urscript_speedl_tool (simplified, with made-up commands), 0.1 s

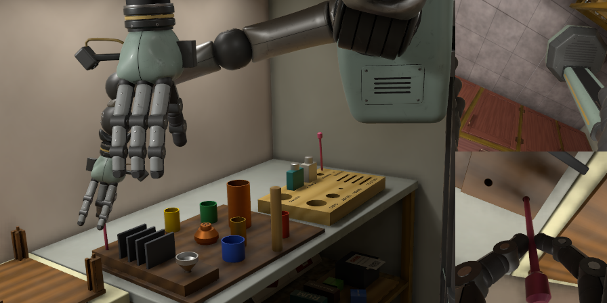R -324 474 1350, -22 97 -8, -13 -11 -99, 2, tips 0 -10 145, 23 86 142, 0 9 146, -23 87 141. L -92 167 716, 0 100 0, 24 0 97, 126, tips 0 76 145, 23 -74 147, 0 -74 147, -23 -74 147. Base. Camera 599, -1 24 97, 100 5 0

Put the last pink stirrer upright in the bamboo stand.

right: speedl(in_tool([-0.025, 0.005, -0.131, 0.00, 0.00, 0.00]), a=5)
right: rq_move(255)
right: set_thumb([0.000, 0.000, 0.000])
right: set_index([0.000, 0.000, 0.000])
right: set_middle([0.000, 0.000, 0.000])
right: set_ring([0.000, -0.014, 0.008])
left: speedl(in_tool([0.000, 0.000, 0.000, 0.00, 0.00, 0.00]), a=5)
left: rq_move(0)
left: set_thumb([0.000, 0.000, 0.000])
left: set_index([0.000, 0.000, 0.000])
left: set_middle([0.000, 0.000, 0.000])
left: set_ring([0.000, 0.000, 0.000])
set_base([0.000, 0.000, 0.00])
